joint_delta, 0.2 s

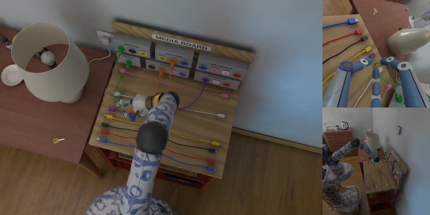R joints 10 49 1 96 -121 -63 100, 553 116 874, 2 78 -62, 88 29 39, 24, tips 0 -20 146, 17 10 147, -18 10 147. Torso joints 523. Base. Camera 92 -105 2248, 33 4 -94, 12 -99 0

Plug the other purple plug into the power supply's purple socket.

R502549503489517523463499i500499499m500500500 B500500500
